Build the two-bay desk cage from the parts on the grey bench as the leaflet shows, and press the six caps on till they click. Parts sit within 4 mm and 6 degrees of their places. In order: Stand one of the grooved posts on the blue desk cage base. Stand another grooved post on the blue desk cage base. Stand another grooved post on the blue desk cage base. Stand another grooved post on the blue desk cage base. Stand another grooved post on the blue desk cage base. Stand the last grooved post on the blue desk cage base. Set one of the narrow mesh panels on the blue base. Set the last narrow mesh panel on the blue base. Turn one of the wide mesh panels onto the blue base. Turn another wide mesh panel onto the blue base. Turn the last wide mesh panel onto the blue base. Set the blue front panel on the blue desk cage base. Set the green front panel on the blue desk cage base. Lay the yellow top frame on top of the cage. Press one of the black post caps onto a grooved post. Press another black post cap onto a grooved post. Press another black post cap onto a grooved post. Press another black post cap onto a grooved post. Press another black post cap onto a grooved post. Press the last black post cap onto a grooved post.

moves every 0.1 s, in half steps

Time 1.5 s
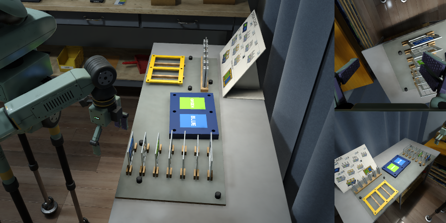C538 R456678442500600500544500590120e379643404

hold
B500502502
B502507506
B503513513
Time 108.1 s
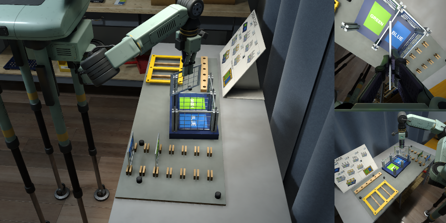C538 R519668529498600498553499415002e451636480

R528500598500546500500e569490538
R528500600500546500500e576500542
R526502598500544500500e574504546
R524504590500542500500e570508544
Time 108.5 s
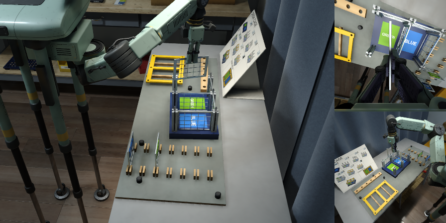C538 R524668548497600498525499403002e467635490

R520504577500536500500e558506541
R517508557502526500500e545512530
R512510543502520498500e538520521
R506520524500512498500e523520506
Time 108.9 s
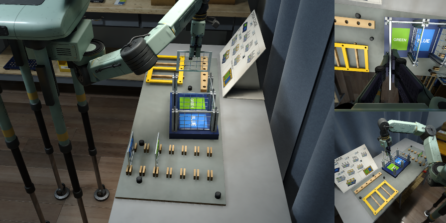C538 R529669564496600499499499400002e478637497

R503526508
R500524500
R500518500
R500512500
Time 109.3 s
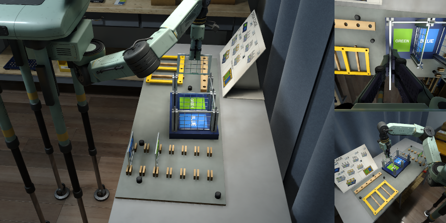C538 R529674565497600499498499400002e480640497

hold
hold
hold
R500500498502500500500
R498504498502500502500
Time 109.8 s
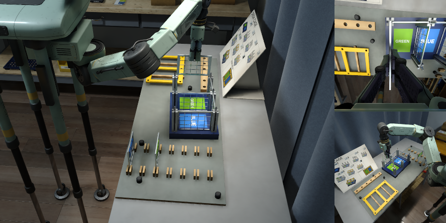C538 R529675565497600499498499400002e479640496

R498506500
R502508500
R504510500
R504510500
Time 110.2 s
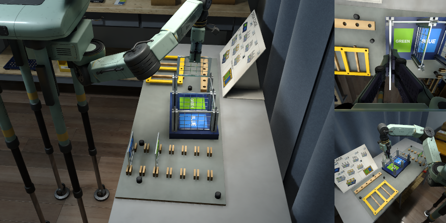C538 R529677565496600500498500400002e480641496

R502508502
R500508500
R500508500
hold
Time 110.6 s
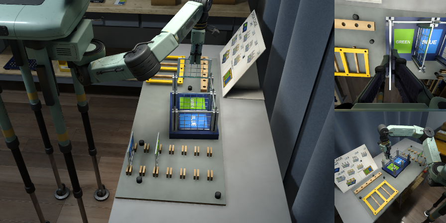C538 R530679565496600500498500400002e480642495

hold
hold
R498514500
R498534500500500498500
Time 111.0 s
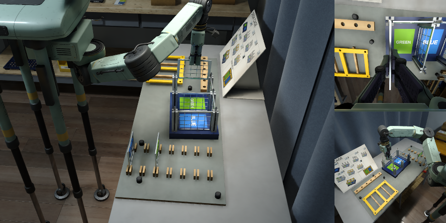C538 R529681565496600499498499400002e480642495

R498552500
R496560500502500498500
R496562498502500496500
R498554498
